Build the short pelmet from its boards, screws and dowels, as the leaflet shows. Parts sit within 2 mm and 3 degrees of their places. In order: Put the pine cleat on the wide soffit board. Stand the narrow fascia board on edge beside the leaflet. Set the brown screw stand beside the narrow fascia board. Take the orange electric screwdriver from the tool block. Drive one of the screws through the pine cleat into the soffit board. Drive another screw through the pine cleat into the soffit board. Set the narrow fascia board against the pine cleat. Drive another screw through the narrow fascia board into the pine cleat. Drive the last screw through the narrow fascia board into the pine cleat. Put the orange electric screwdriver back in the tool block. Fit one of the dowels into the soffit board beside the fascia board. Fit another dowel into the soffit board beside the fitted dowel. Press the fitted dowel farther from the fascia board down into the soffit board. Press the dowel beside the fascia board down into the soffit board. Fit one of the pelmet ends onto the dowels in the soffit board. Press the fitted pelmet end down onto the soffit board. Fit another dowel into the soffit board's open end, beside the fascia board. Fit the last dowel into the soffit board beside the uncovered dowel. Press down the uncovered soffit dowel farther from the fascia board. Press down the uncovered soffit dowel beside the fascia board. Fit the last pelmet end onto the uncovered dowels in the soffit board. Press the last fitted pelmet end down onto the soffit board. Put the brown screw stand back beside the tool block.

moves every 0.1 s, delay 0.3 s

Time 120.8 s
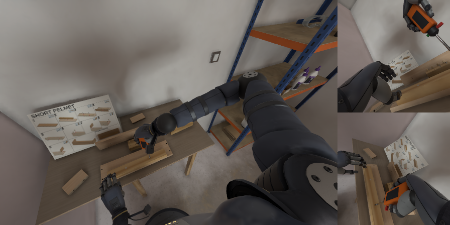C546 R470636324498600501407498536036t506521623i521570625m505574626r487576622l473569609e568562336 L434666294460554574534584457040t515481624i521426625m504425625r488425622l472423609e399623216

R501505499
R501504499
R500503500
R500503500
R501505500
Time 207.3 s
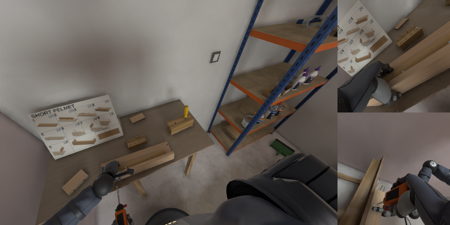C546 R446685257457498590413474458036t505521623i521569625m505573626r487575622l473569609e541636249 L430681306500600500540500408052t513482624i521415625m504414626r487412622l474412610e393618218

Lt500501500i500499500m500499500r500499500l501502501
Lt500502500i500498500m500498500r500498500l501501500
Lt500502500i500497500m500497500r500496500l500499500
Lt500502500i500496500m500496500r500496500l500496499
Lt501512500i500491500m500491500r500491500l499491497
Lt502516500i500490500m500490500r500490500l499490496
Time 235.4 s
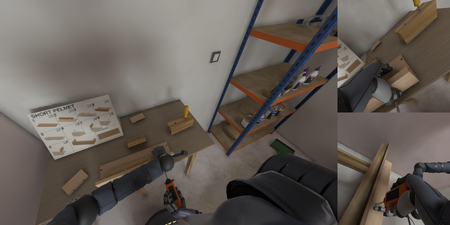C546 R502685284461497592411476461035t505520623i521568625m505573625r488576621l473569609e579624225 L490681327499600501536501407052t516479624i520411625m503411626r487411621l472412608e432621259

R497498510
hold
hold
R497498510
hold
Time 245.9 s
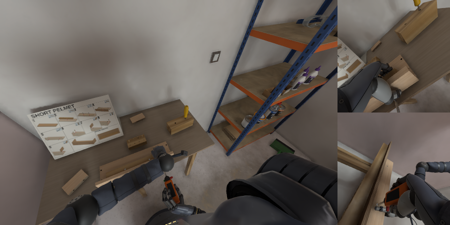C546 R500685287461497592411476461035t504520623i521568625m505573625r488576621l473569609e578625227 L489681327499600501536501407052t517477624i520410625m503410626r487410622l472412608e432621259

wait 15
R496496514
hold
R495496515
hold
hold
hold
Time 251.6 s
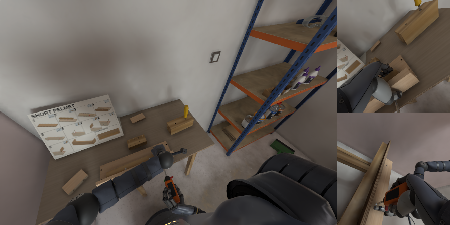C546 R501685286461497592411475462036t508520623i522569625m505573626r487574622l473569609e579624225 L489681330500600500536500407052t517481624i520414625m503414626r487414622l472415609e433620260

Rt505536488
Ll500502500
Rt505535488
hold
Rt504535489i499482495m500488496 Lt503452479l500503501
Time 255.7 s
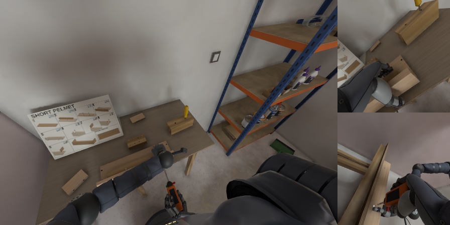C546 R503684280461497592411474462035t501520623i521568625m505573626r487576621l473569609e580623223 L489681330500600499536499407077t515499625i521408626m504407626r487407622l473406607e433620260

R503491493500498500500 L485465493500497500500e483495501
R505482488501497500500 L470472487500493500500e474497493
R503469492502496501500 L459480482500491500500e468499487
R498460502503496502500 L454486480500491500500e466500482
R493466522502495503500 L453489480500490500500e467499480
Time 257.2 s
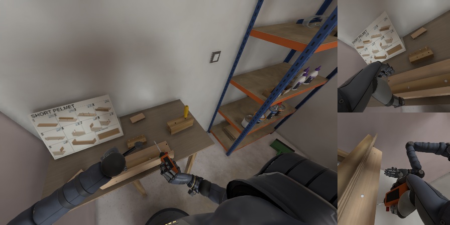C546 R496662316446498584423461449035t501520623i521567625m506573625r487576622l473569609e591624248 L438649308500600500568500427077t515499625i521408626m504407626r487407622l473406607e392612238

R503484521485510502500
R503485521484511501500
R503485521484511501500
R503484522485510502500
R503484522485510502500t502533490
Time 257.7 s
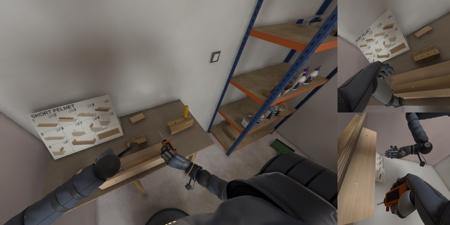C546 R498654331464525590418446482035t501520623i521567625m506573625r487576622l473569609e591624244 L435648308499600500569500428077t515499625i521408626m504407626r487407622l473406607e391611238

R503485523485510502500
R503485523485510502500
R503485523485510502500
R503484523485510501500
R503484523484510501500e465514506
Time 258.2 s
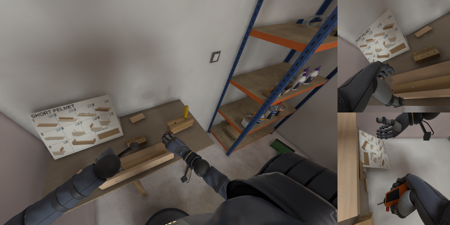C546 R500648342478548585419443511035t501520623i521567625m506573625r487576622l473569609e583628242 L435648308499600500569501428077t515499625i521408626m504407626r487407622l473406607e391611238

R502485523484510502500e466513513
R502486523485510502500e475510524
R504485523485510501500e484506534
R504485524484510501500e489503541
R504485524484510502500e488501544
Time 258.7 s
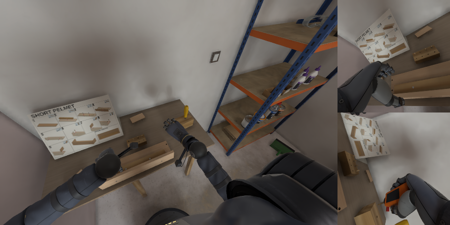C546 R502641355490572569426448543035t501520622i521567625m506573625r487576622l473569609e568634249 L436648308499600500569501428077t515499625i521408626m504407626r487407622l473406607e392611238

R504486524485510502500e491498546
R504486524485510501500e489495547
R504485524485510501500e481493544
R504485525485510501500e477491542
R503486524484510501500
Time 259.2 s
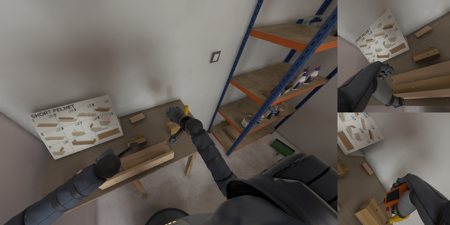C546 R504634368499589546439463570035t501520622i521567625m506573625r487576622l473569609e561634274 L435649308499600500569501428077t515499625i521408626m504407626r487407622l473406607e391611238

R504486524484510502500
R504488524485510502500
R503493521487509501500
R502505513492505500500e498490516
R501515504e507499501
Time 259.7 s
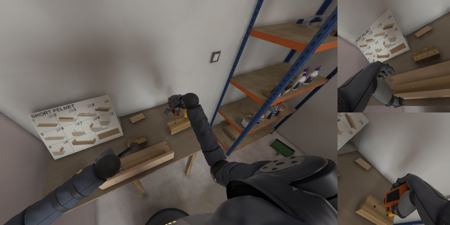C546 R507628380501599516455486588035t500520622i521567624m506573625r487576622l473569609e549627296 L436648308499600500569501428077t515499625i521408626m504407626r487407622l473406607e392611238

R502512500
hold
R500499499
hold
Rt503532491i500487496
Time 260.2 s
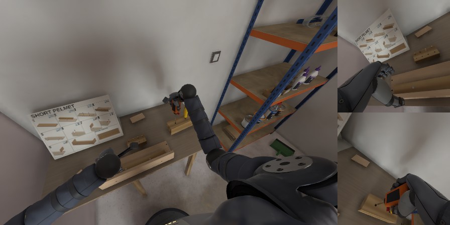C546 R508632385502600506461495592034t500520622i521567624m506573625r487576622l473569609e549625300 L435649308499600500569501428077t515499625i521408626m504407626r487407622l473406607e391611238

hold
hold
L501499498
Rt504531492i499489497m500490497
hold
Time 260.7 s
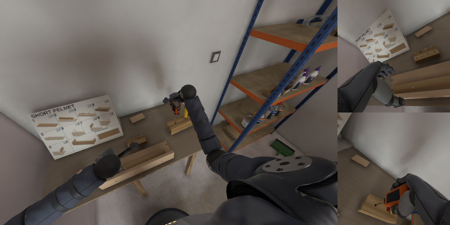C546 R508632385502600506461495592034t499520622i522566624m506573625r488576622l473569609e549625299 L435649308499600500569500428077t515499625i521408626m504407626r487407622l473406607e391611238

hold
R499500500500503500500t505530492i499491497
R499503500501507499500t505529492m499491497
R498505500501508499500t505528493e501501498
R498505500501509499500e507500501
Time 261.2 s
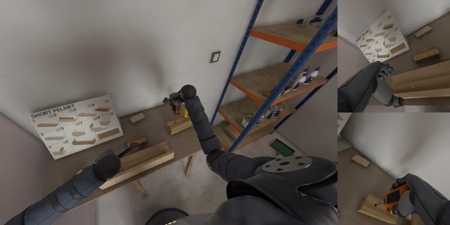C546 R508632385502600506463495593034t498520622i522565624m507572625r488576622l473569609e549625299 L436648307499600500569500428077t515499625i521408626m504407626r487407622l473406607e391611238

R500505500501507499500e505500500 L500500500
R500506500500503499500
R500507500t506529493
R500507499
hold
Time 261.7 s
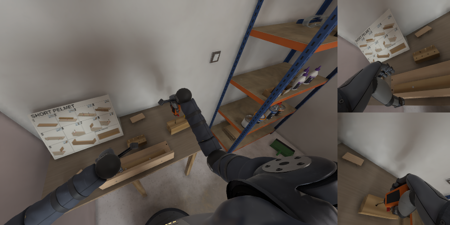C546 R507636385504600507474494597034t498519622i522565624m506572625r488576622l473569609e550625298 L436649308499600500569500428077t515499625i521408626m504407626r487407622l473406607e391611238

R500502500
Rt506530492
hold
hold
R500499500
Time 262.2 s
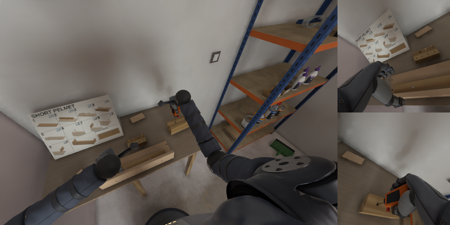C546 R507637386504600507474494597034t499519622i522565624m506572625r488576622l473569609e550626298 L436649308499600500569501428077t515499625i521408626m504407626r487407622l473406607e392612238

R500497500t507531492i499490497
R500496501501501500500
R499497501
R498497500
hold
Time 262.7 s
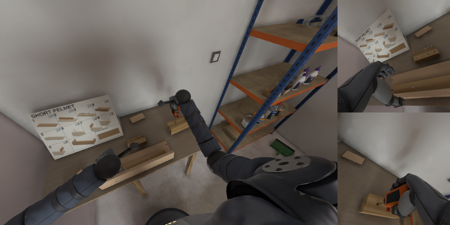C546 R507637385504600506475495597034t499519622i522565624m506572625r488576622l473569609e549626298 L436649307499600500569500428077t515499625i521408626m504407626r487407622l473406607e392611237

R499498499
R500498498
R501498498
R502499498
R502499499t508531492r500496499
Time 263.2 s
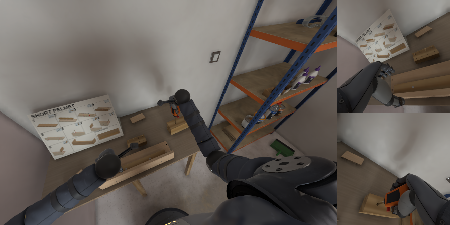C546 R507637385505600507475495597034t499519622i522565624m506572625r488576622l473569609e549626298 L436649308499600500569500428077t515499625i521408626m504407626r487407622l473406607e391611238

R502499500
R502499501
R502499501
R501499502
R500499502
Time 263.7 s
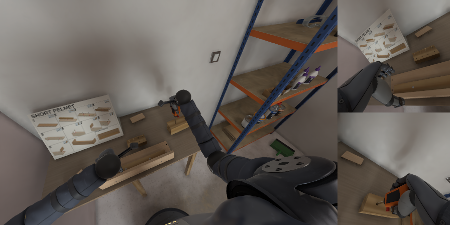C546 R508637385504600507475494597035t500519623i522566624m506572625r487576622l473569609e550626298 L436649308499600500569500428077t515499625i521408626m504407626r487407622l473406607e392611238

R499498502
R498498501
R498499501
R498499500
R499501499
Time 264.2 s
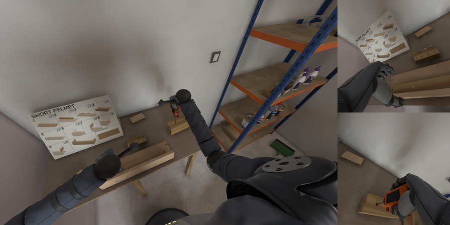C546 R507637386504600506475495597035t500519623i522565624m506572625r487576622l473569609e549625298 L436649308499600500569501428077t515499625i521408626m504407626r487407622l473406607e392611238

R500503498
hold
hold
hold
R501508499
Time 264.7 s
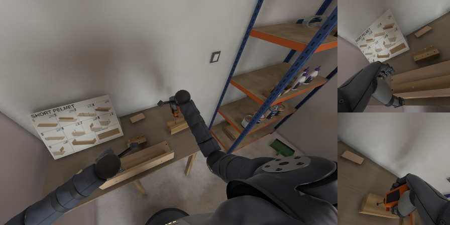C546 R507638385505600507475495597035t500519623i522566624m506572625r487576622l473569609e549626298 L436649308499600500569501428077t515499625i521408626m504407626r487407622l473406607e392611238

R500518499
R500523500
R500523500
R500520500
R500515500
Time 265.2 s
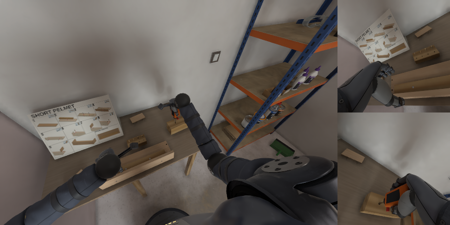C546 R507645385505600507475495597035t500519623i522566624m506572625r487576622l473569609e550627295 L436649308499600500569500428077t515499625i521408626m504407626r487407622l473406607e392611238

R500507499
hold
hold
hold
hold
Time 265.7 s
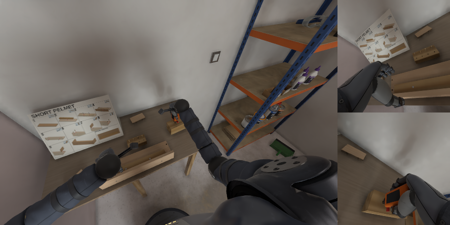C546 R507651386504600507475494597034t499519623i522566624m506572625r487576622l473569609e550628294 L436648308499600500569501428077t515499625i521408626m504407626r487407622l473406607e391612238

R500504500500500500500t507527494i499491497m500492498r500497500
Rt503512499i499496499m500497499r500499500
Rt500499500i500501500m500501500r500501500l500501500
Rt500498500i500502500m500502500r500502500l500502500
Rt500498500i500504500m500503500r500503500l500504500
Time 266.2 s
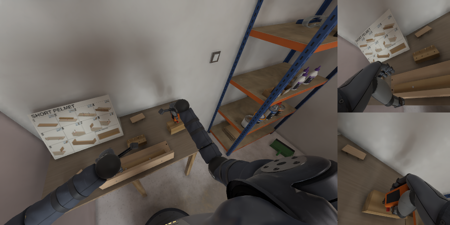C546 R507651386504600507475494597035t500519623i522566624m507572625r487576622l473569609e550628294 L436648308499600500569501428077t515499625i521408626m504407626r487407622l473406607e391612238

Rt501497500i500504500m500504500r500504500l500505500
Rt507492501i500512501m499510500r500511500l500512500
Rt514491501i500513501r500513500
Rt514495501i499511501m498506500r501512499
Rt509500501r501507499l500505500
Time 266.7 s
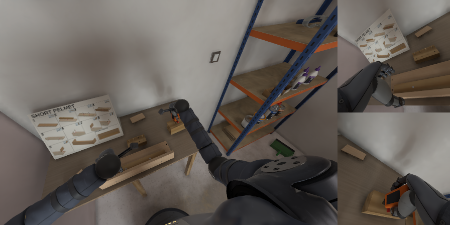C546 R507651386504600508475493597051t502511623i522575625m506580625r487584622l473579610e551628293 L436649308499600500569501428077t515499625i521408626m504407626r487407622l473406607e392612238

Ri499502500
hold
Rt501501500i500501500r500499500
Rt501501500r500497500
Rr500496500
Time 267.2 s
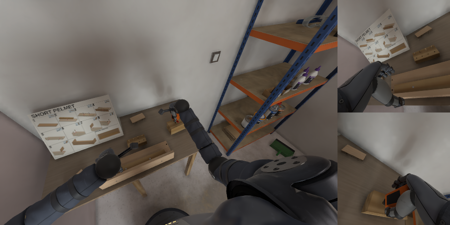C546 R507651386504600508475493597059t514509624i521583625m504584625r488594621l473586609e551628293 L436649308499600500569501428077t515499625i521408626m504407626r487407622l473406607e392611238

Rr499496501
Rr499497501
hold
Rr500498500
hold
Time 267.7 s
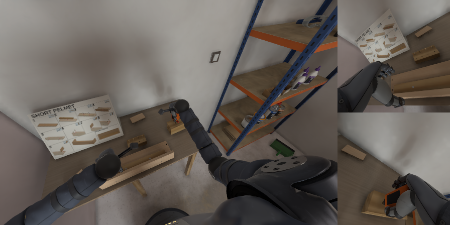C546 R507651386504600508475493597058t515510624i521583625m504584625r487590622l473586609e551628293 L436649308499600500569501428077t515499625i521408626m504407626r487407622l473406607e392611238

hold
hold
Li500498500m500504499
Lt500504500i498494500m500522493r500512498l500504502
Lt500509499i496490499m501539477r501536486l503527502
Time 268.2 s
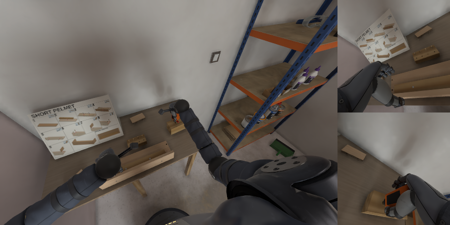C546 R507651386504600508475493597058t515510624i521583625m504584625r487588622l473586609e551628293 L436648308499600500569501428077t515499625i521408626m504407626r487407622l473406607e392611238

Lt500512498i495489498m502542461r502548463l507552484
Lm502527460r502538451l506549460
Rr501500500 Lm501511475l505526454
Lm501503490l501504467
Lt500501500m500501494l500499488
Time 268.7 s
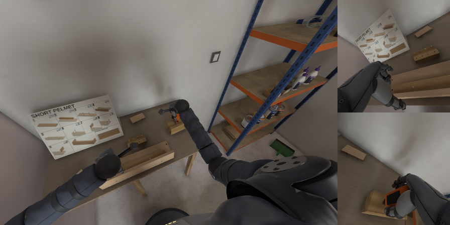C546 R507651386504600508475493597058t515510624i521583625m504584625r487588622l473586609e551628293 L436648308499600500569501428071t515510623i516395624m506454588r489456588l478457593e392611238

Rr500501500 Lr500500498
Lr500500498l500500498
hold
Lr500500498
Lr500500498
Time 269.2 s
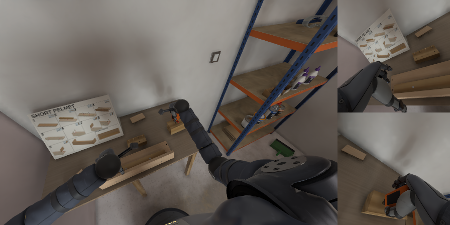C546 R507651386504600508475493597058t515510624i521583625m504584625r488589621l473586609e551628293 L436648308499600500569501428072t515512623i516394624m506457575r490460569l479461562e392611238

Rr499500500
Lr500500498
hold
hold
Rr500499500
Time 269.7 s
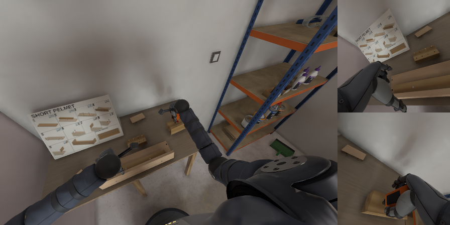C546 R507651386504600508475493597058t515510624i521583625m504584625r487589621l473586609e551628293 L436648308499600500569501428072t515512623i516394624m506457575r490460567l479461560e392611238

hold
hold
hold
Rr501500501
hold
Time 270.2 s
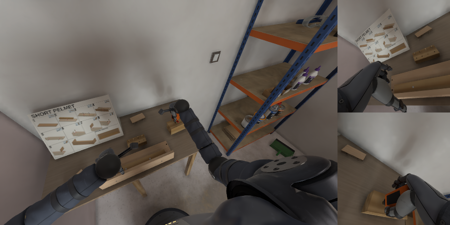C546 R507651386504600508475493597058t515510624i521583625m504584625r487589621l473586609e551628293 L436648308499600500569501428072t515512623i516394624m506457575r490460566l479461560e392611238

hold
Rr500499500
hold
hold
Rr500500499
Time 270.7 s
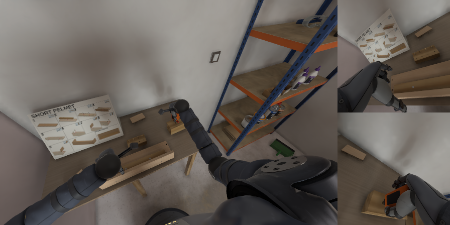C546 R507651386504600508475493597058t515510624i521583625m504584625r488589622l473586609e551628293 L436648308499600500569501428072t515512623i516394624m506457575r490460566l479461560e392611238

hold
hold
hold
hold
hold
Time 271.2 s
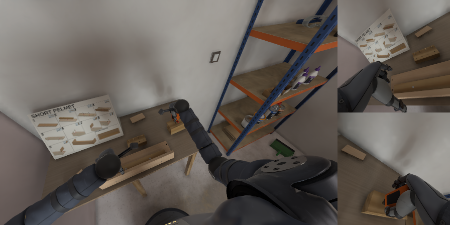C546 R507651386504600508475493597058t515510624i521583625m504584625r488588621l473586609e551628293 L436648308499600500569501428072t515512623i516394624m506457575r490460566l479461560e392611238

hold
hold
hold
hold
hold
